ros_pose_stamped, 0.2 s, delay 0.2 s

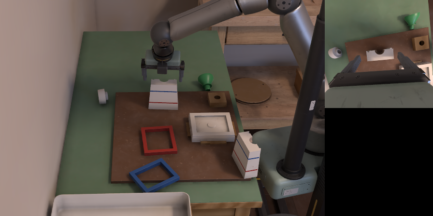R 320 459 957, 33 -10 -94, -31 -95 0, 110. Base. Camera -1019 840 1904, 76 -22 -61, -26 -96 2
pose: {position: {x: 0.3205, y: 0.4588, z: 0.9573}, orientation: {x: 0.973, y: -0.154, z: 0.172, w: 0.027}}
gripper: {position: 0.1100}
base: {forward: 0.0000, left: 0.0000, turn_left: 0.000}

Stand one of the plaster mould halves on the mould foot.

pose: {position: {x: 0.3163, y: 0.4556, z: 0.9237}, orientation: {x: 0.974, y: -0.148, z: 0.172, w: 0.026}}
base: {forward: 0.0000, left: -0.0002, turn_left: 0.000}
